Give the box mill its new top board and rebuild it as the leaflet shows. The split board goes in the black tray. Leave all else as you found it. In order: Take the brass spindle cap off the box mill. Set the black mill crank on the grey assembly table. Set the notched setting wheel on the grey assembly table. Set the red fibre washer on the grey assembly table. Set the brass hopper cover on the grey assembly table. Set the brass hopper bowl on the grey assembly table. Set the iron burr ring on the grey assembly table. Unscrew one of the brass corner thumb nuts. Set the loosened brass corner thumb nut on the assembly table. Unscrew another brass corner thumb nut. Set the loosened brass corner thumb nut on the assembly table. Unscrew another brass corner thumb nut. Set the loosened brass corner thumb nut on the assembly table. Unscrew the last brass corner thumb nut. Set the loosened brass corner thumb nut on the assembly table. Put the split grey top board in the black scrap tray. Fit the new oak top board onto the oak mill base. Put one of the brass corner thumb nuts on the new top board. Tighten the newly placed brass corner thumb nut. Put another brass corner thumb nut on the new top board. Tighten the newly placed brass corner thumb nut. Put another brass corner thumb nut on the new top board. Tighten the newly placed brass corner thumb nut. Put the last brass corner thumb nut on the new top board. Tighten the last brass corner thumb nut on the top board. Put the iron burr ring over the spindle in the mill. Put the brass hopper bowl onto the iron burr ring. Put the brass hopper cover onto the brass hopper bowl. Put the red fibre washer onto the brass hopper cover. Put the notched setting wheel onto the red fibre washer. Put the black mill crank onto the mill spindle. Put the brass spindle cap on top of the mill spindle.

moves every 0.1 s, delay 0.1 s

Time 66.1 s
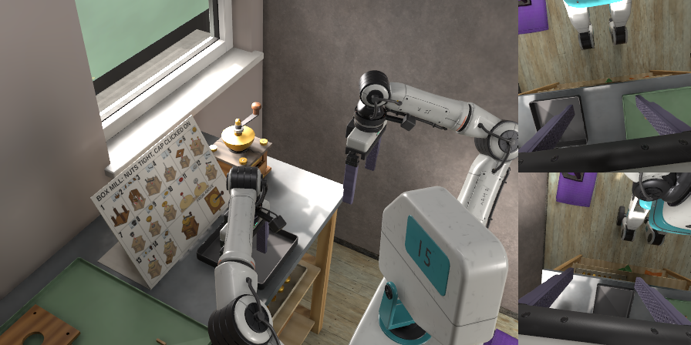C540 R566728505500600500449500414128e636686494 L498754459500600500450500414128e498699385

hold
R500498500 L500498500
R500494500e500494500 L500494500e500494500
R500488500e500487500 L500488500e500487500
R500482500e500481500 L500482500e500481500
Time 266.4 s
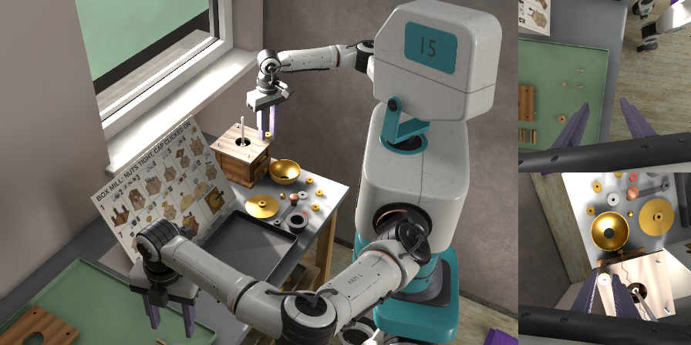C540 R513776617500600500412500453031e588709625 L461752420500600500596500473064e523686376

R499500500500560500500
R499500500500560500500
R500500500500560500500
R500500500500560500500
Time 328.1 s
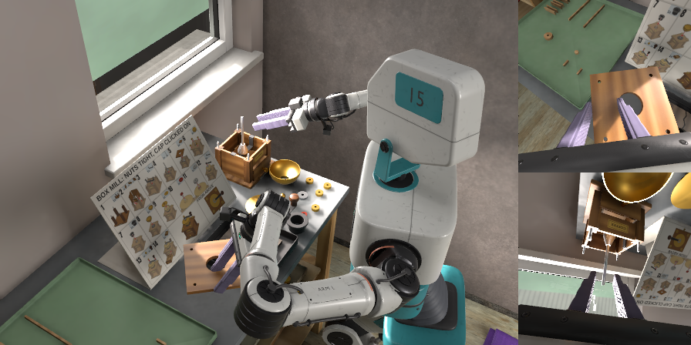C540 R504756609414543526471500404036e630733622 L480775470451587494483497599052e507706400

R500475500e499478500 L500475500e501478500
R500478500e499479500 L500478500e500479500
R500479500e499479500 L500478500e500478500
R500478500e500478500 L500478500e500478500
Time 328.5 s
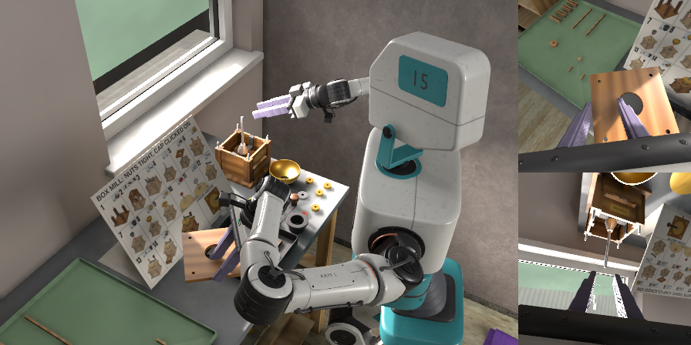C540 R504745609414543526471499404036e630723622 L479764470451587494483497598052e507696400

R501479500e500477500 L501477500e500478500
R501478500e500477500 L501477500e500478500
R500479500e499477500 L500479500e500478500
R500483500e499478500 L500483500e499479501
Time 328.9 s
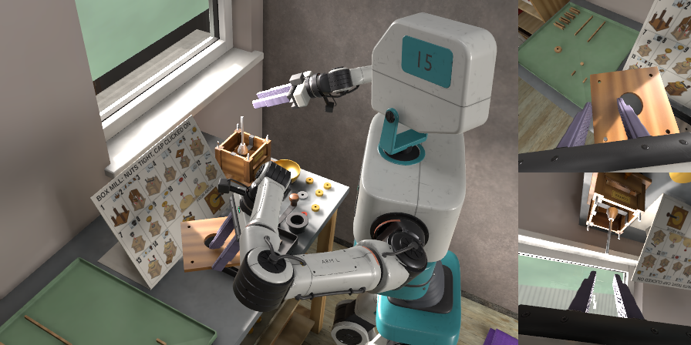C540 R504735609414543526471500404036e630713622 L480754470450587494483497599052e507686400

R500490500e500484500 L500489500e499486501
R500496500500500500500
L500500500
hold
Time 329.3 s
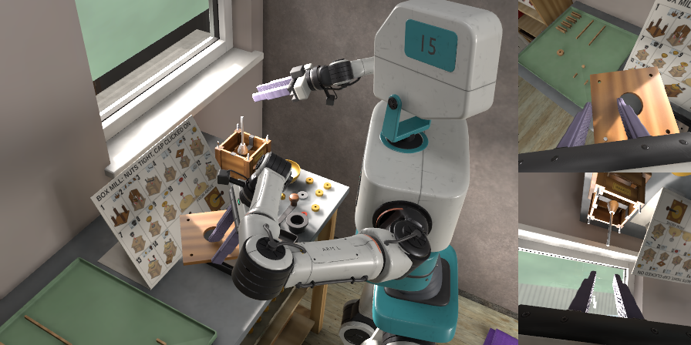C540 R504731609414543526471499404036e630707622 L480750470450587494483497599052e507680400

hold
hold
B500500498
B500500489
B500500476
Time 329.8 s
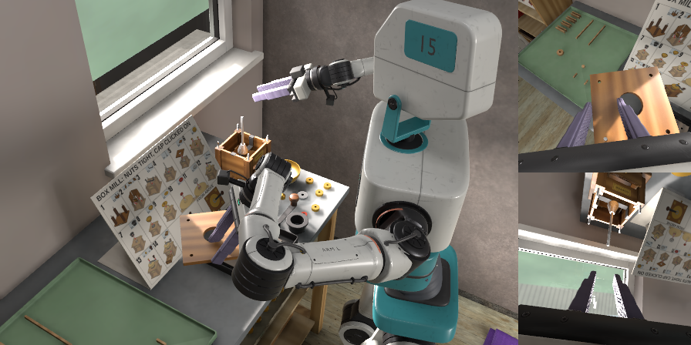C540 R504731609414543527470500404036e631707622 L480750470451587494483497599052e507680400

R501500501 L500499502 B501500461
B501500449
R501500501 B501500439
B501500432
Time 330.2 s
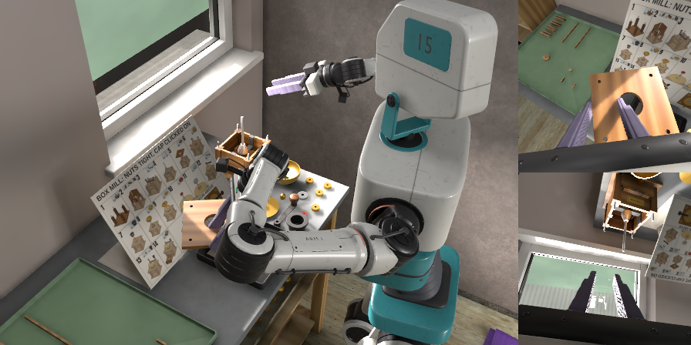C540 R517731619417543536460500408036e645707618 L478750484450587499494497600052e497680411

B501500428
R501500500 B501500427
B501500428
B501500433
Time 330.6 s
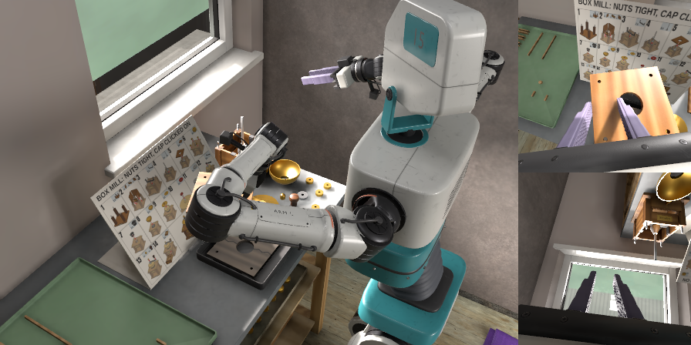C540 R547731633426543552442499419036e671707605 L480750510451587510515497599052e483680435

B501500441
R499500500 B500500451
B500500462
B500500476
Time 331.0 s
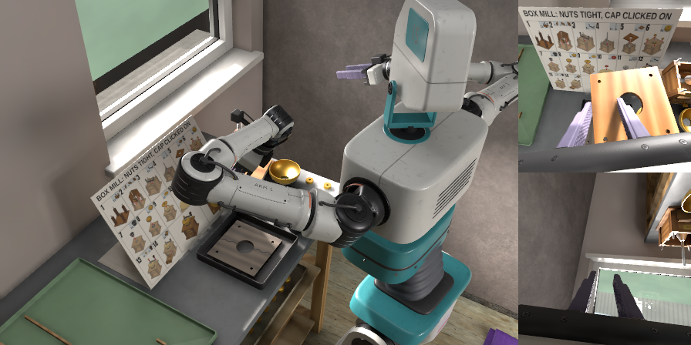C540 R574731641437543565428499431036e691707590 L485750531454587518533497594052e475680457

R499499500 B501500490
R498499500 L499500499
hold
R500500500
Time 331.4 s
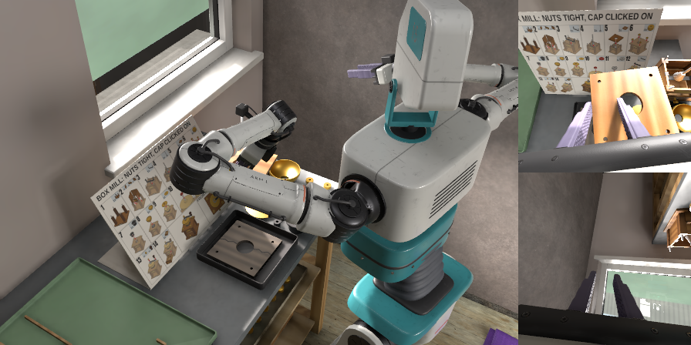C540 R580731642440543568425499434036e695707586 L487750537455587521537497593052e474680463

L501499500
hold
hold
R504514495486507504503 L508498510500502500500
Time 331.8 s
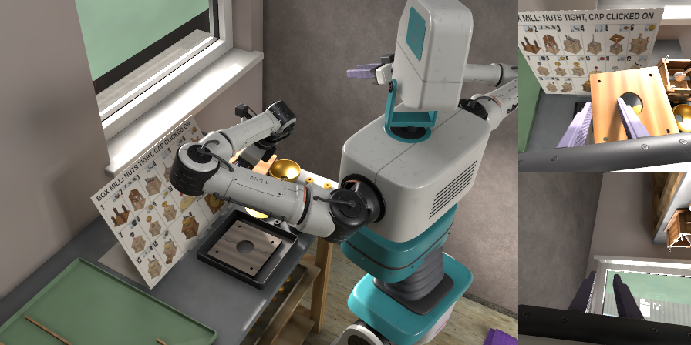C540 R580731642440543568425499434036e695707586 L487750536455587521537497593052e474680462

R508529489472514509500 L516496520500504500500
R511538485464521511500 L520496526501504500500
R514541481461526510500 L520496527501505500500
R517539477460530509500 L520496526501505500500
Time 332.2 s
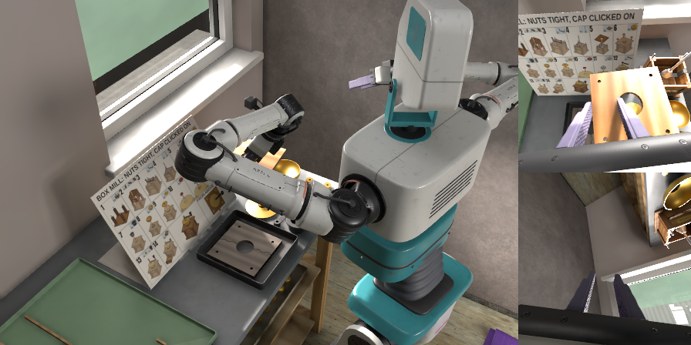C540 R584743637449562559414466461039e694706588 L494749545456587523542497591052e475679471

R519537474461534507500 L521495526501505500500
R522533472464536505500 L521495526501505500500e512493525
R523529470466538502500 L520495525501505500500
R525523468468541500500 L518495523501504500500
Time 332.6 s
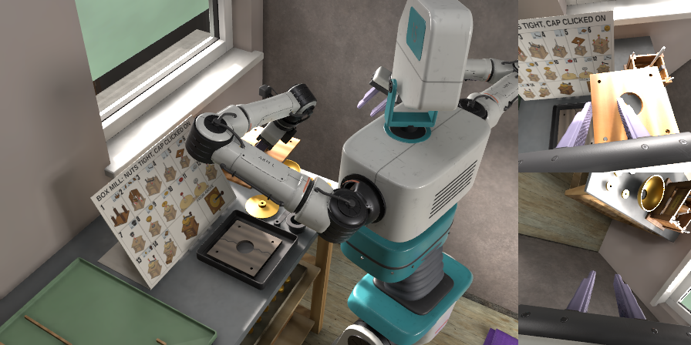C540 R593759625467586538417454531039e690706592 L503747556457586526548497588052e480677483

R526519466471542497500 L515497519501503499500
R527514466474543494500 L509498511501502499500
R527510466477542491500
R522506472483535491500
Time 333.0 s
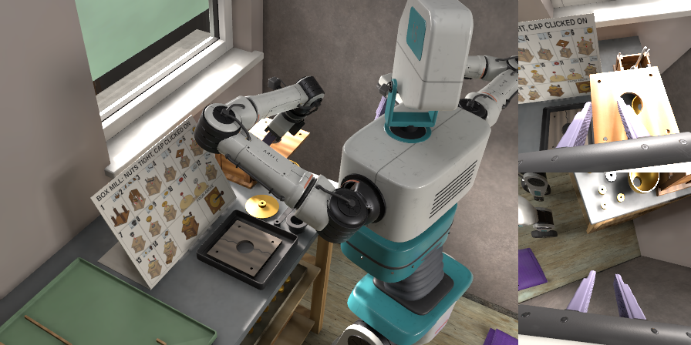C540 R604766610489599513455483588039e687705595 L508746563459587529552496586052e484676490

R516503480489526493500 L499500499500500500500
R509501489494514496500
hold
hold
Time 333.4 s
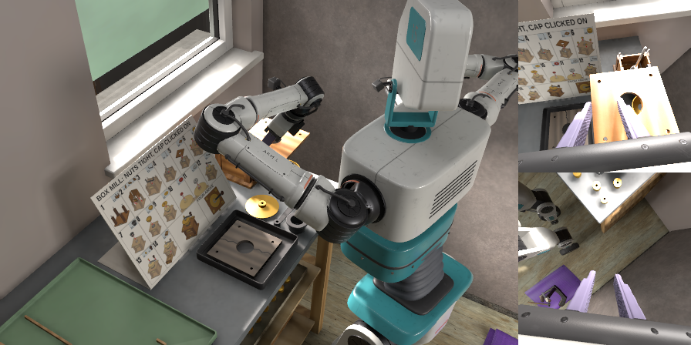C540 R610767603499600500484500599039e685705597 L508746562459587529552496585052e484676490

R499500500500500499500
hold
hold
L494499511
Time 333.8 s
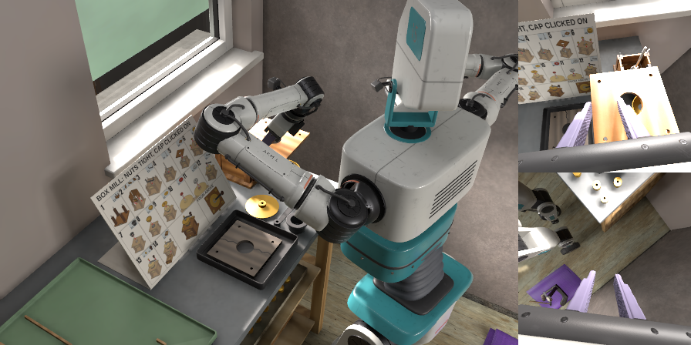C540 R610767603500600500485500599039e684705598 L508746562459587528552497586052e484676490

L488499522
R500500501 L485500526
L485499527
L485499527
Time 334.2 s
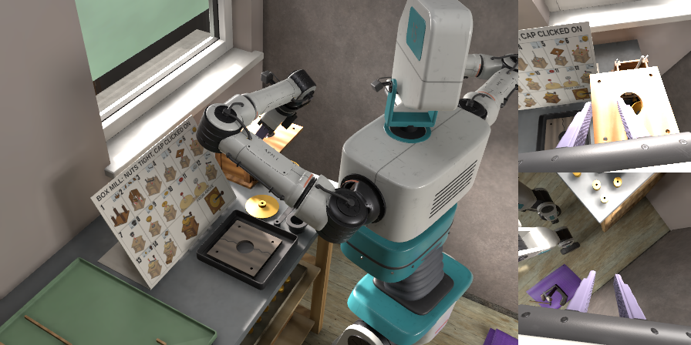C540 R610767603500600500484500599039e684705598 L503746571459587528552497586052e485678493

L485499527501500501500
L485499527
L485499527
L484499527
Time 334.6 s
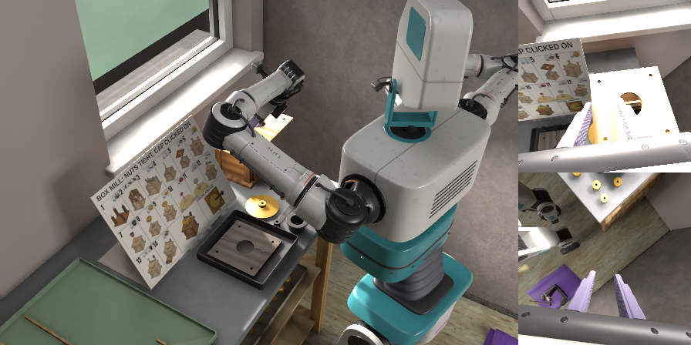C540 R610767603500600500485500599039e684705598 L496746583458587528551497586052e487680498

L485499527
L485499527
L485499526
L486499524
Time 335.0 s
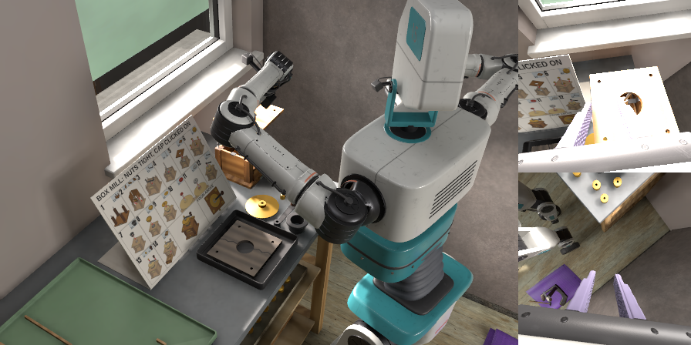C540 R610767603500600500484500599039e684705598 L489746595458587528551497586052e491683505

L489499520500500501500
L494499511
hold
hold
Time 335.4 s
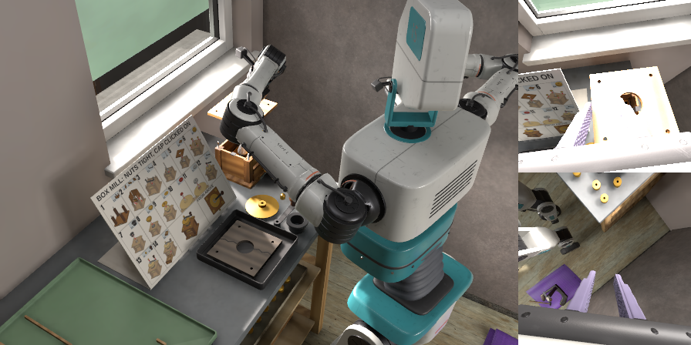C540 R610767603500600500484500599039e684705598 L485746602458586527551498586052e496686510

L500499500
hold
hold
L500508500501501499500
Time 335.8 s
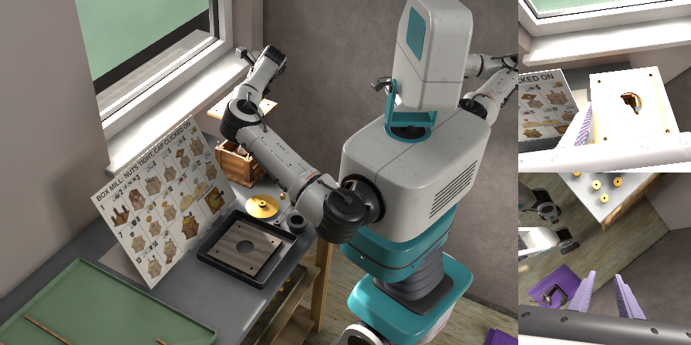C540 R610767603500600500484500599039e684705598 L485746602457586528551498586052e496686510

L500517500
L500522500e498507501
L501524500
L501524500
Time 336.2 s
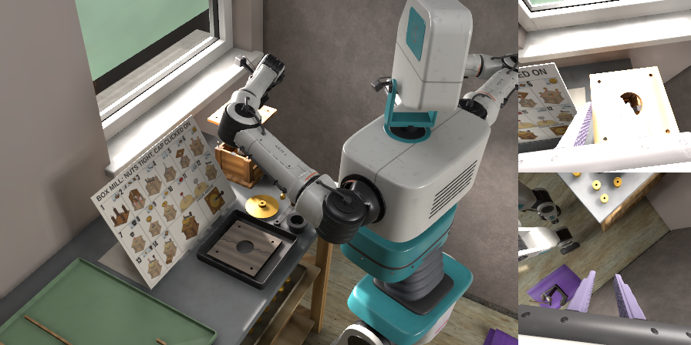C540 R610767603500600500484500599039e684705598 L485753602458586528552497585052e494688510

L500525500
L499525500
L501524500
L501522500
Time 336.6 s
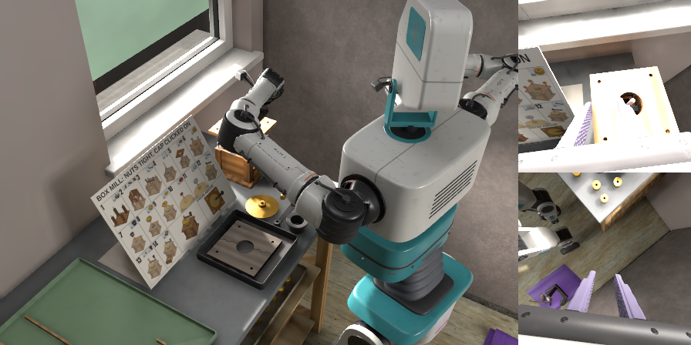C540 R610767603500600500484500599039e684705598 L485764602458586528552497585052e494693511

L501520500
L499514500
L500508500
L500505500
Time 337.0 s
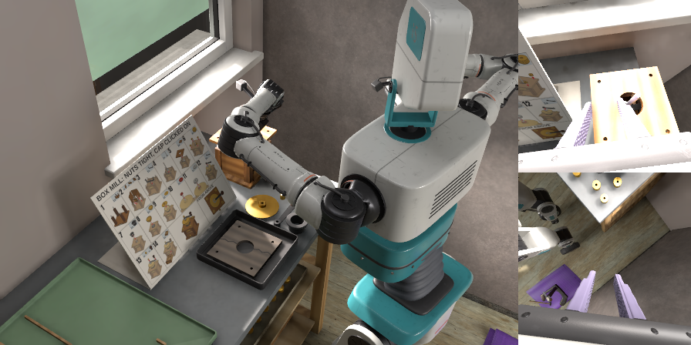C540 R610767603500600500484500599039e684705598 L485772602458586528552497585052e494698512

L500505500
L500505500
L500504500
L500502500
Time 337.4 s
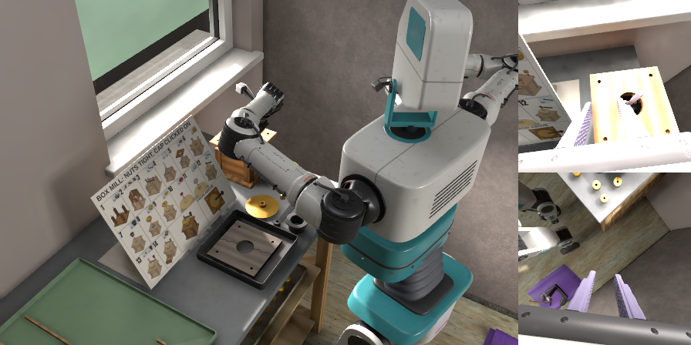C540 R610767603500600500484500599039e684705598 L485774602458586528552497585052e494699512

hold
hold
L500502500
L500505500
L500507500
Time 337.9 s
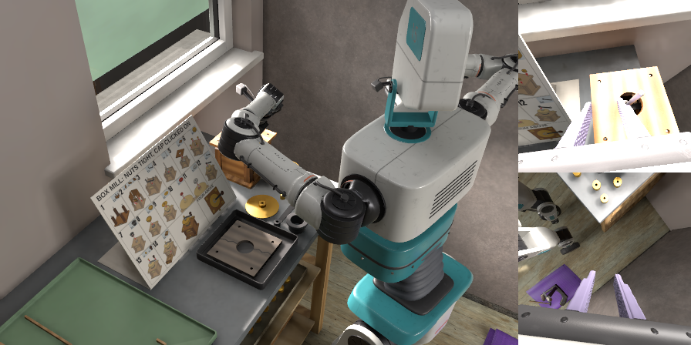C540 R610767603500600500484500599039e684705598 L485775602458586528552497585052e494700512

L500507500
L501506500
L501506500
hold
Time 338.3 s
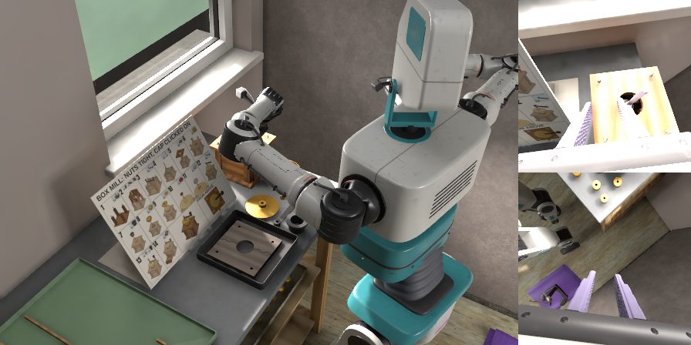C540 R610767603500600500484500599039e684705598 L485778602458586528552497585052e494701512

hold
hold
L500501500500500500510
L500501500500500500509
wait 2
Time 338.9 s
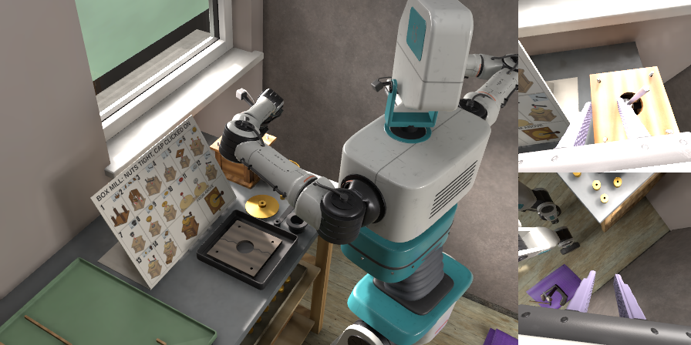C540 R610767603500600500484500599039e684705598 L485779602458586528552497585054e494702512

hold
hold
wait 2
L504491497
L509481494
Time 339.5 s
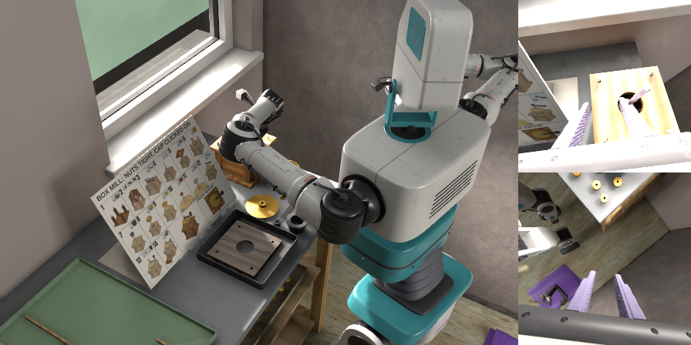C540 R610767603500600500484500599039e684705598 L486779602458586528552497585061e494702512

L512473490499500500500
L514472484498500498500
L513475471495502495500
L509481457492504492500e480480472
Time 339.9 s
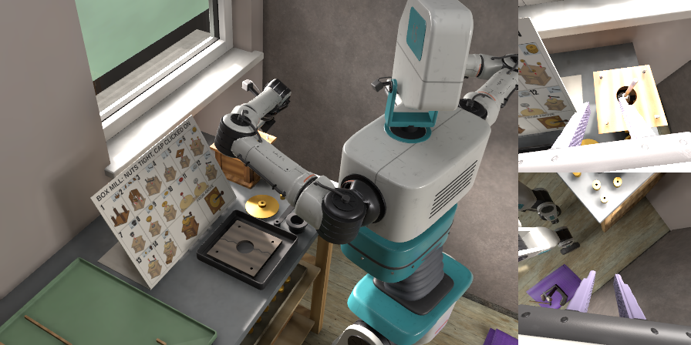C540 R610767603500600500484500599039e684705598 L491768596460588527553498585061e492695510

L506488449490505489500
L505493446489506488500
L504496445489506488500
L503496445489506487500
